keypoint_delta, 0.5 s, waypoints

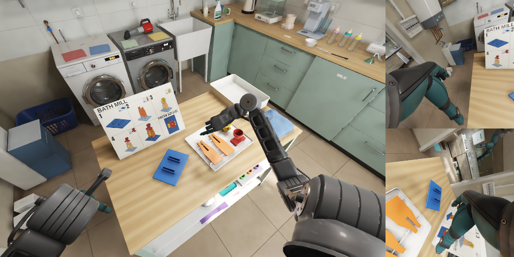R 89 613 533, -35 82 45, -79 0 -61, 72, tips 15 -12 123, 15 106 124, 6 44 74, -10 40 66. L -288 494 154, 7 99 14, 94 -2 -34, 96, tips 15 12 123, 21 -106 124, 4 -106 125, -13 -107 122. Base. Camera 821, 0 76 65, 100 0 0

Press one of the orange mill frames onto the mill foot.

R500516500487500490513500510t500510501i500490501m500500500r500500500 L500500501499501500499500500 B500500500
